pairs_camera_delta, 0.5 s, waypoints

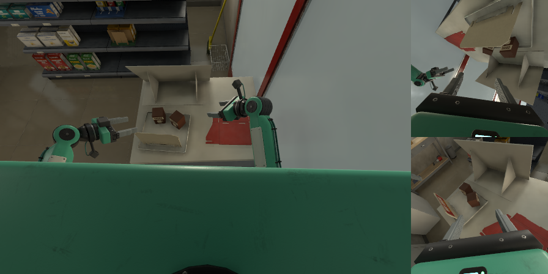R 47 -121 747, -64 -10 76, 63 -63 46, 75. L -312 -50 710, 71 -25 66, -67 -55 50, 75. Base. Head 1 64. Camera 874, 0 -43 -90

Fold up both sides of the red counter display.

R: position x=-8 y=-3 z=+9 rotation rx=+1.0 ry=+1.1 rz=+2.0 | L: position x=+20 y=+16 z=+3 rotation rx=+12.3 ry=-10.0 rz=+15.5
